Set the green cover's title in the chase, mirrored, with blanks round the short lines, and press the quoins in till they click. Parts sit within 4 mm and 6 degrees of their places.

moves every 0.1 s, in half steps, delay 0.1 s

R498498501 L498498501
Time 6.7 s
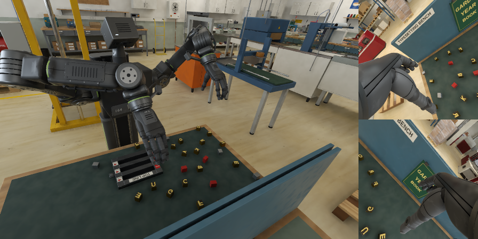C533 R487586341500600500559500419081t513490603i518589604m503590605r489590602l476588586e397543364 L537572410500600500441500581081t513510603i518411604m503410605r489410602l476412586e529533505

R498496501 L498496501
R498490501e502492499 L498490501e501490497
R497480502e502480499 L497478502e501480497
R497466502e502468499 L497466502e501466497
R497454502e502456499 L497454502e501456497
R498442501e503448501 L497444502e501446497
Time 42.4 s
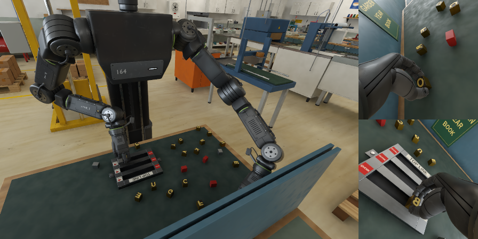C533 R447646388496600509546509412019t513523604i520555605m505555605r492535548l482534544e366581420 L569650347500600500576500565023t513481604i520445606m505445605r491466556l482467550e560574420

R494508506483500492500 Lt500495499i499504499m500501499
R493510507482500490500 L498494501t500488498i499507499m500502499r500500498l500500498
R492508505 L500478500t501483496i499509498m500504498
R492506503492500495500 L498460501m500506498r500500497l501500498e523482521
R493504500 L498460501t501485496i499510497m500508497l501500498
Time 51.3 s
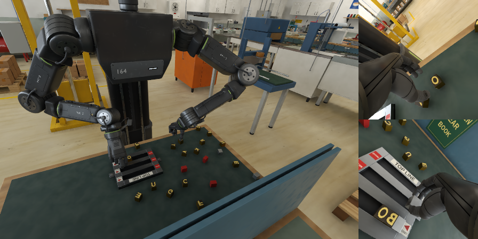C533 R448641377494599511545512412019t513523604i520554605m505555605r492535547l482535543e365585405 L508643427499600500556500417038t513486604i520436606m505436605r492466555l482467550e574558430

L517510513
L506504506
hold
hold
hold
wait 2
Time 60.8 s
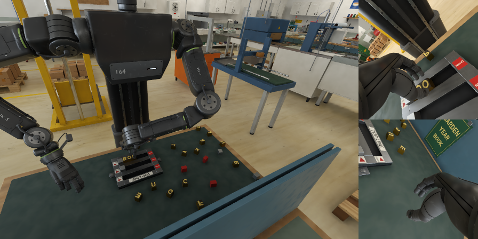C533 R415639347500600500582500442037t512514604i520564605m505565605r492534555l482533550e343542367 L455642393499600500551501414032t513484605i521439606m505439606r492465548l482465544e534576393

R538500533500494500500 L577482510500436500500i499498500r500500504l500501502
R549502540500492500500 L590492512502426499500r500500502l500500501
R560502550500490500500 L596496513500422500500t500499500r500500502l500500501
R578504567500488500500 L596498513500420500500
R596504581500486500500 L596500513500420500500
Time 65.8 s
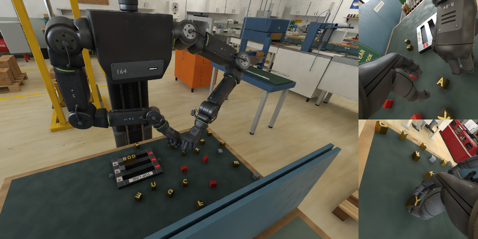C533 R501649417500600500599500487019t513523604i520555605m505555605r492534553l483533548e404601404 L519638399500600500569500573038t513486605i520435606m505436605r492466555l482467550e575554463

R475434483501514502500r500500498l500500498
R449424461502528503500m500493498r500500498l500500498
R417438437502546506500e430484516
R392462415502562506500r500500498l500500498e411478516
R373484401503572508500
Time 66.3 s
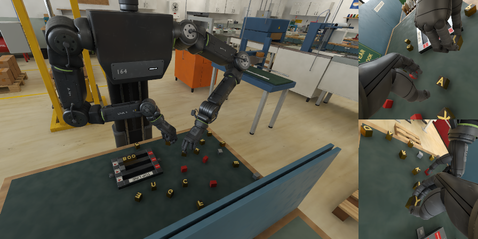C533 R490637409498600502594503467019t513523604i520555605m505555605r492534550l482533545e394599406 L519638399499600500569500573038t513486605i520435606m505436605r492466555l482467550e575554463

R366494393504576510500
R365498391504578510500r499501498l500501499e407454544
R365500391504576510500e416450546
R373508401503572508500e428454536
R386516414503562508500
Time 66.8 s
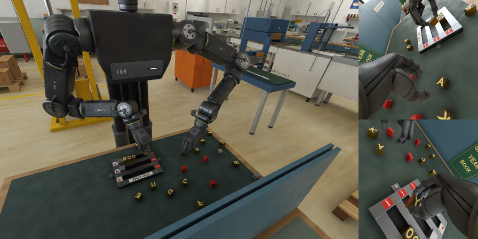C533 R465637388495600508566510425019t512523604i520555605m505555605r491535548l482534543e376591412 L519638399500600500569500573038t513486605i520435606m505436605r492466555l482467550e575554463

R409522432503550505500
R435524449502538503500
R459518469
R478510483
hold
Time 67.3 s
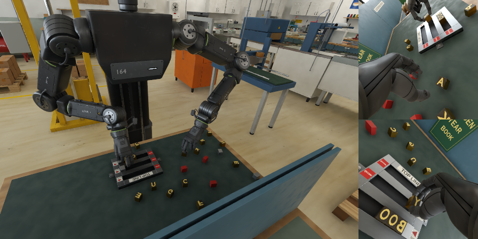C533 R452641379495599511546512412019t512523604i520555605m505555605r491535548l482534543e370587413 L519638399500600500569500573038t513486605i520435606m505436605r492466555l482467550e575554463

hold
hold
hold
R500504500497500499500
R501508502494500499500
R502516503
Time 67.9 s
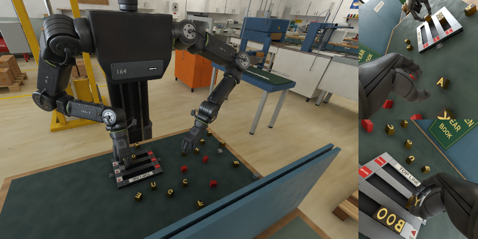C533 R452642378495599510545511411019t512523604i520555605m505555605r491535548l482534543e370587414 L519638399500600500569500573038t513486605i520435606m505436605r492466555l482467550e575554463

R501520502496500498500
R500520500
R500516500
R499512498
R501508497
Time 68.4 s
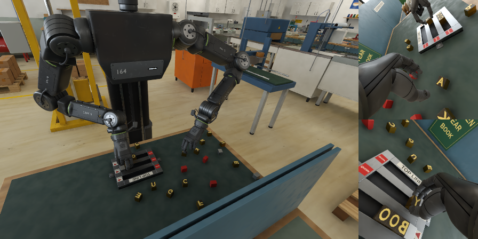C533 R452645378496600508545509411019t512523604i520555605m505555605r491535548l482534543e371587414 L519638399500600500569500573038t513486605i520435606m505436605r492466555l482467550e575554463

R499506498495500496500
R497506502489500493500
R493508504483500492500
R492510505482500490500
R490510504
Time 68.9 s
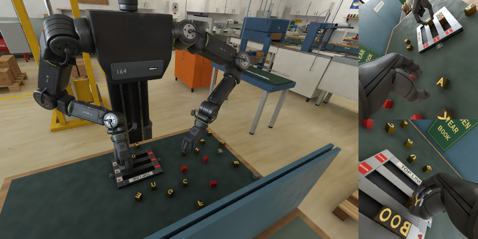C533 R452647378499600501545501411019t512523604i520555605m505555605r491535548l482534543e369585416 L519638399500600500569500573038t513486605i520435606m505436605r492466555l482467550e575554463

R491506501492500495500
hold
hold
hold
hold
R497502499t500507499i499496499m500496499 L502500503500512500500
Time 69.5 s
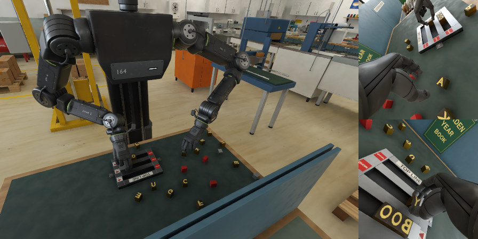C533 R451648378501600497545497411019t513523604i520555605m505555605r491535548l482534543e368584417 L519638399500600500569500573038t513486605i520435606m505436605r492466555l482467550e575554463

Rt500499500i500499500m500499500 L507504507500526500500
R497502499i500501500m500501500 L512506511500546500500
R498498501t500499500i500502500m500502500 L517508515500562500500
R498476501t500499500i500503500m500503500 L519506519500572500500
R499456498500498500500t500498500i500503500m500503500 L520502520500576500500
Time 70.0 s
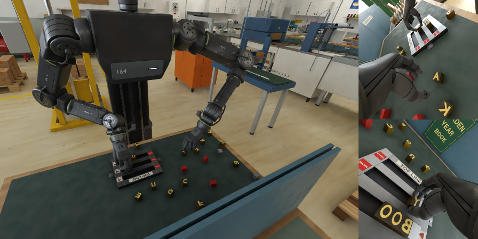C533 R451647378501600497545497411024t513521604i520557605m505557606r491535548l482534543e368584417 L522640401500600500587500549038t513486605i520435606m505436605r492466555l482467550e577550457

R503450493500484500500t500493500i500507500m500507500r500499502l500499502 L519500519500578500500
R506460484500468500500t500494500r500499505l500499504 L519498519500578500500
R513474473500448500500i500505500e466498398 L519498519500578500500
R517488463500432500500 L519500519501578502500
R521494458503420501500r500500502l500500501 L519506519501578502500
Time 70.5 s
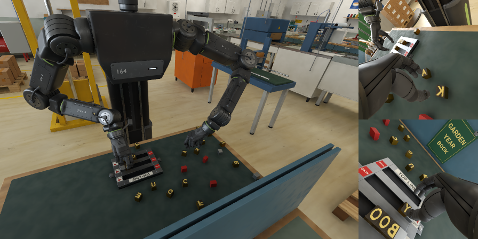C533 R453640375502600498565497424037t513515604i520564606m505564606r491534552l482533547e363584405 L526640405500600500600500498038t513486605i520435606m505436605r492466555l482467550e578550451

R522498456503414501500r500500502l500500501 L522516519501576502500
R522498456503412501500 L519520519500570500500
R519500455501412502500r500500502l501500501 L518522517500562500500
R519500455500412500500l501500501 L514518515500550500500e497510466
R520498454500412500500l501500501 L509514511500536500500
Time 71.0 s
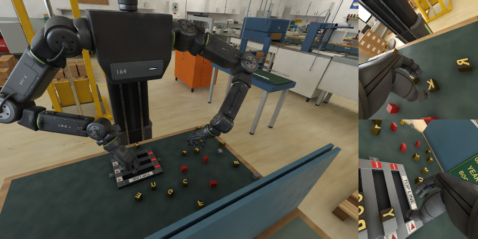C533 R458640367501600499596499473037t513514604i520564606m505564606r491534555l482533549e362579373 L530644408500600500589500454038t513486605i520435606m505436605r492466555l482467550e577554445

R520498454502412499500l500500501 L504508507500522500500
R521498451503414501500l500500501
R521498451501414502500
R523496450500414500500
R524498452500412500500
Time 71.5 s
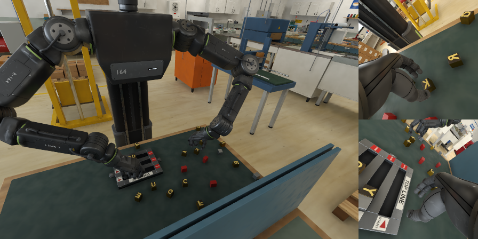C533 R462640358500600500595500532037t513514604i520564606m505564606r491534555l482533550e371570348 L531645409499600500584500445038t513486605i520435606m505436605r492466555l482467550e577554442

R525500453502412499500
R526506455502412499500
R525512458502412499500
R523516462502420499500
R520518468500428500500
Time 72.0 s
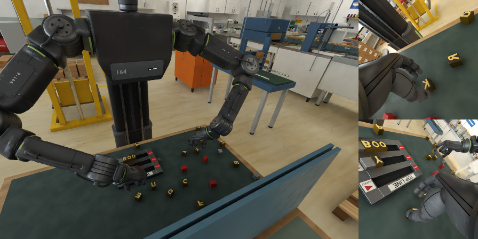C533 R467643349500600500561500579037t513514604i520564606m505564606r491534555l482533550e388570338 L531645409499600500584500445038t513486605i520435606m505436605r492466555l482467550e577554442

R516514476500444500500
R512510481499458498500
hold
hold
hold
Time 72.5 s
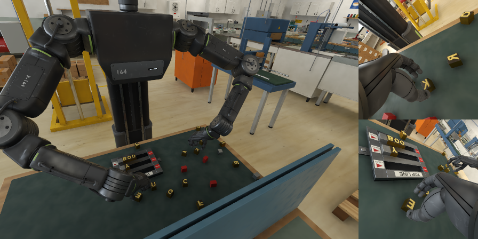C533 R469645345500600501537499593037t513514604i520564606m505564606r491534555l482533550e397571336 L531645409499600500584500445038t513486605i520435606m505436605r492466555l482467550e577554443

R498500501498498501500
hold
hold
R498500501500500500500 L498512501t500497500i500503500m500503500
L497524499t500495500i500506500m500505500
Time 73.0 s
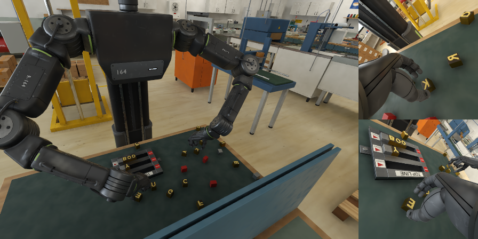C533 R469645345500600500536500593037t513514604i520564606m505564606r491534555l482533550e398571335 L531645409499600500584500445037t513485605i520436606m505436605r492466555l482467550e577554442

L497528499m500505500
L497524499t500495500i500506500m501505500
R498498501 L498516501t500495500i500506500m501505500
L498508501i500506500m500505500
Lt499495500i500506500m500506500
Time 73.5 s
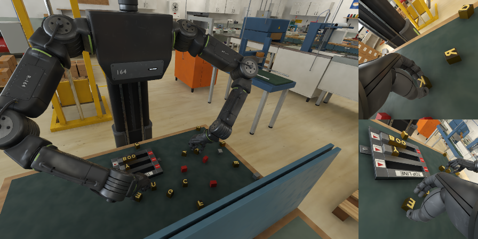C533 R469645345500600500536500593037t513514604i520564606m505564606r491534555l482533550e398571335 L530650409499600500584500445022t513479605i520445606m506444606r492466555l482467550e576557441

Lt500497499i500502499m500502499
Lt500491497i500504498m500503498r500500499l500500499
Lt501485495i499506497m499505497r500500497l500500498
Lt501484495i499507498m499507497l501500498
L498496501l501500498
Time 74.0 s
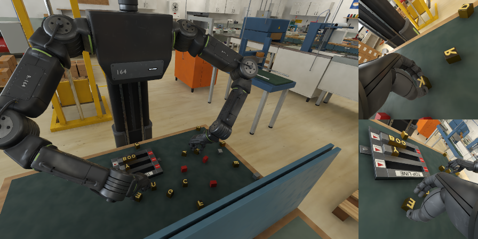C533 R469645345500600500536500593037t513514604i520564606m505564606r491534555l482533550e398571335 L531650409499600500584500445020t513477604i520446605m505445605r492466553l482467549e576557441

L498478501t502486496i499508498r500500498l501499498
L496456500499498498500r500500498
L486432500499486498500r500500498l500500498
L472422497499472498500
L452438492501452497500r500500498l500500498
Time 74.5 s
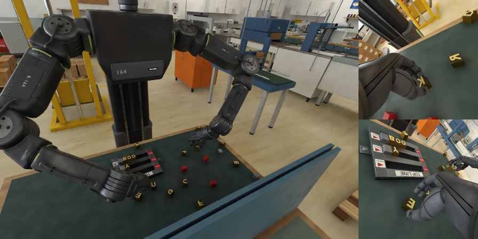C533 R469645345500600500536500593037t513514604i520564606m505564606r491534555l482533550e398571335 L529641408500600499587499450020t513477604i520446605m505445605r492466551l482467546e578553444

L437464490501436497500
L426484488501424497500
L423494487499418498500r500499498l500499498
L420496487498418497500
L420498487499418498500
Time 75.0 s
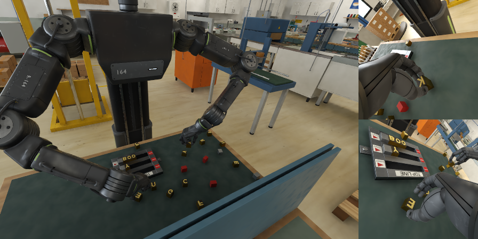C533 R469645345500600500536500593037t513514604i520564606m505564606r491534555l482533550e398571335 L516637406504600500600496497020t513477604i520446605m505445605r492465548l482466543e578553450

L419498488499418498500
L418498486499416498500r499499499
L416496487499416498500
L417496484499416498500
L418496483499416498500
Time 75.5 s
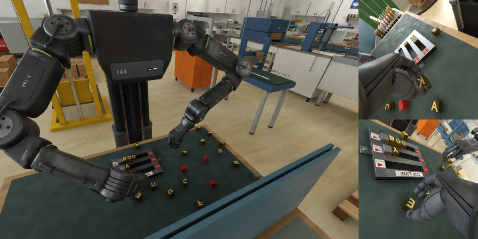C533 R469645345500600500536500593037t513514604i520564606m505564606r491534555l482533550e398571335 L501637404505600504586494550020t513477604i520446605m505445605r491464547l482465543e572563455

L421498484499414498500
L423498483501414497500
L423498483501414497500
L421498484501414497500e384596526
L422498485501414497500e373592524
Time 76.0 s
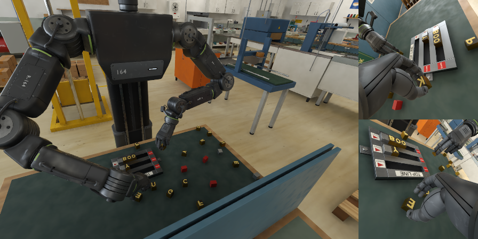C533 R469645345500600500536500593037t513514604i520564606m505564606r491534555l482533550e398571335 L485637400503600508546492588020t513477604i520446605m505445605r491464547l482465543e555581461

L422498485502414496500e357586524
L422498485503416498500t500486497m500506498e330576542
L422502485503416498500e300558558
L421508488504416500500e280536568
L429516493504422500500e285510565
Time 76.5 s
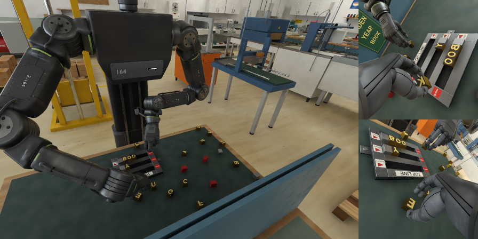C533 R469645344500600500536500593037t513514604i520564606m505564606r491534555l482533550e398571335 L470637397498599510491490599020t512478605i520446605m505445605r491464547l482465543e522595469

L437520495504432500500e306490552
L453520497503448498500e344482535
L466516498503462498500e387480520
L479510501502476499500e431486511
hold
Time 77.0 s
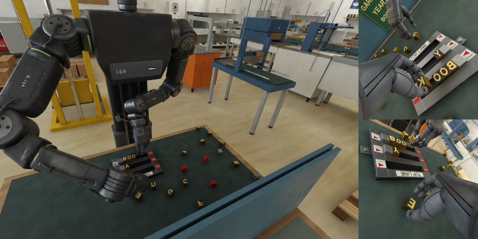C533 R469645344500600500536500593037t513514604i520564606m505564606r491534555l482533550e398571335 L461641395495599511457488589020t512478605i520446605m505445605r491464547l482465543e494593476

Lt502485496
hold
L499500503
hold
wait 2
L502500503
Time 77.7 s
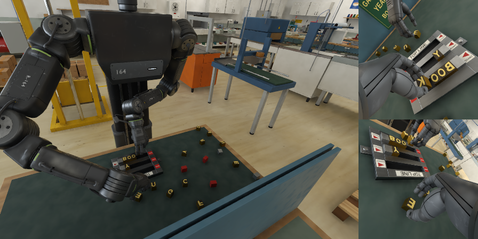C533 R469645344500600500536500593037t513514604i520564606m505564606r491534555l482533550e398571335 L460641395494599511455488588020t512477605i520446605m505445605r491464547l482465543e492593477

L503500505
hold
hold
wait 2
R498512501500498500500t500505500i500495500m500494500 L500504500500496496500
R498524501500494500500 L502510499498494494500
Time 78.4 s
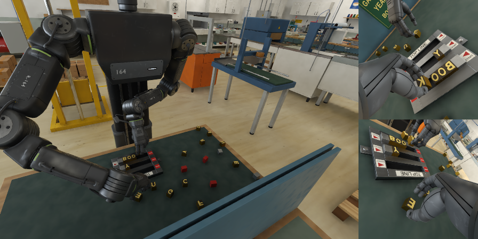C533 R469645344500600500536500593037t513514604i520564606m505564606r491534555l482533550e398571335 L460641396494599511455488588020t512477605i520446605m505445605r491464547l482465543e492593477

R498528501t500505500i500494500m500494500 L502516499498494494500
R499526503t500504500i500494500m500494500 L502520499
Rt500504500i500494500m500499500 L501520502
Rt500504500i500494500 L499516503
Rt500504500i500494500 L501510502
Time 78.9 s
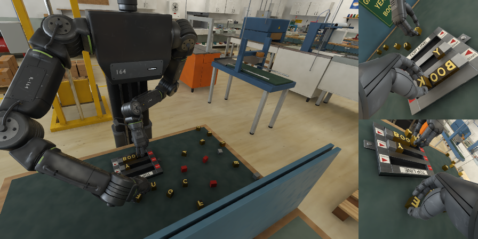C533 R469650344500600500534500594023t513521605i520556606m505556606r491534555l482533550e400573337 L461645395497599510452490587020t512477605i520446605m505445605r491464547l482465543e491593476

Rt501505499i499497499m500496499 L502506499t503485496e491496501
Rt501510497i499495498m500492498r500500498l500500498 L500506500495500496500e497498502
Rt502515495i498493497m499491497l501500498 L498508504490500495500e507500503
Rr500500497 L497510507483500492500
R501496502t502516496i499492498m499493498l501501498 L494510506481500493500
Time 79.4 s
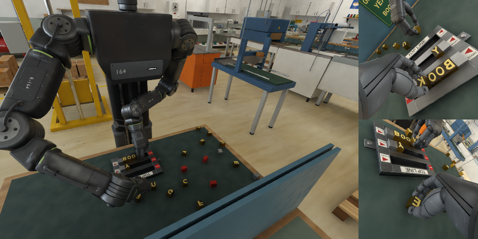C533 R469650344500600500534500594019t513522604i520554605m505554605r491534554l482533548e400573337 L461646395499600507452493587020t513478605i520446605m505445605r491464547l482465543e492593476

R501478502r500500498 L493508504486500492500
R501460502t501515496r500500498l500500498 L492506503
R499462503
R499474503m500492497r500500498l500500498
hold
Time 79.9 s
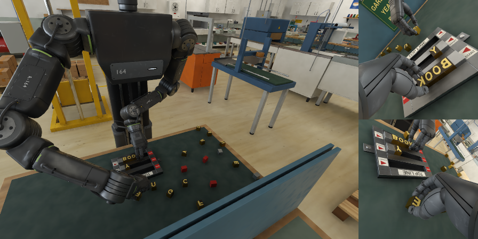C533 R469645344500600500534500594019t513522604i520554606m505554606r492534551l482533546e398571335 L459648395503600500452501588020t513478605i520446605m505445605r491464547l482465543e492593477

Rr500500498l500501498
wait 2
Rr500501499l500501499
hold
R502498503
hold
Rr500501499
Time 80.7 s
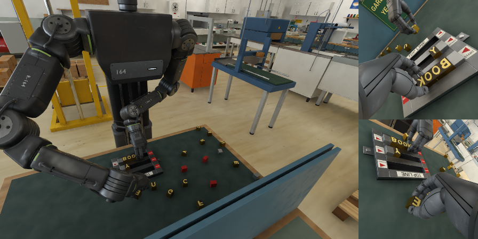C533 R469644344500600500534500594019t513522604i520554606m505554606r492534548l482535543e398571335 L459648395503600500452501588020t513478605i520446605m505445605r491464547l482465543e492593477

hold
R501498502
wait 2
R499470510498514501500 L499500503t501492498i499504499m500503499
R495446518498528501500 L499502503t500499500i500501500m500501500
R490446530498548501500 Lt500501500i500499500m500499500
